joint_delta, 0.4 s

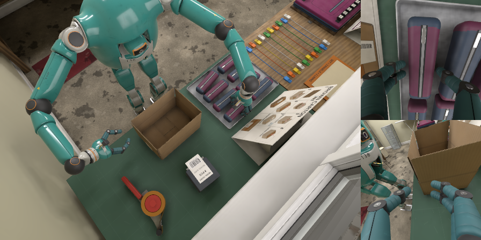R joints 65 72 -40 70 139 -92 8, 499 -278 155, -21 84 -50, 97 13 -19, 40, tips 0 -29 145, 12 28 147, -12 28 146. L joints 88 50 -59 53 79 -86 30, 645 306 35, 0 0 -100, -98 -18 0, 62, tips 0 40 146, 12 -39 147, -12 -39 146. Torso joints 418. Base. Camera 908 -208 1096, -33 19 -93, 55 84 -2

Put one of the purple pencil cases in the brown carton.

R500500500500500500500501t500500500i500500499m500501500 L500501500501500500501487t500494500i500507500m500507500 B500500500
